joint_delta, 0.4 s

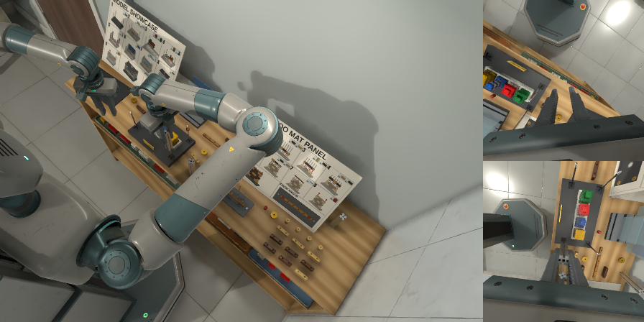R joints 113 20 -104 119 -74 75 14, 469 -30 178, 0 0 -100, 98 -18 0, 20. L joints 97 52 -93 130 -85 89 -72, 461 236 136, -1 0 -100, -50 87 0, 28. Torso joints 631. Base. Camera 73 -467 1141, 42 15 -89, 50 -86 9

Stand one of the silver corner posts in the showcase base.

R451487450511422455530495 L501500500500501500500500 B500500500
